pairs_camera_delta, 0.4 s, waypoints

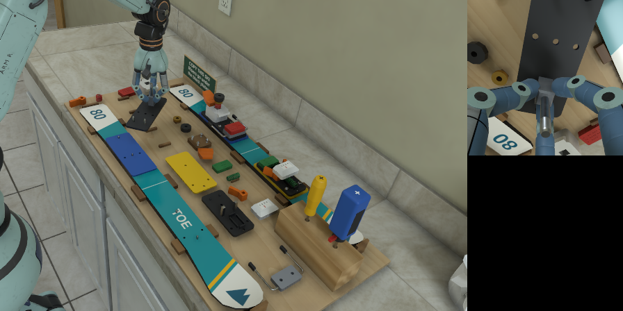R -231 -167 1198, -11 78 61, -87 -37 33, 13, tips 0 -14 146, 14 8 146, -12 7 146. Base. Camera 750, 13 -77 -62

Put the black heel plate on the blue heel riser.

position x=-33 y=+51 z=-73 rotation rx=+1.7 ry=-27.0 rz=-21.6 grip=-13 thumb thumb_x=+0 thumb_y=+15 thumb_z=-8 index index_x=-19 index_y=-11 index_z=-12 middle middle_x=+17 middle_y=-9 middle_z=-10 | base forward=+0 left=+0 turn_left=+0.0
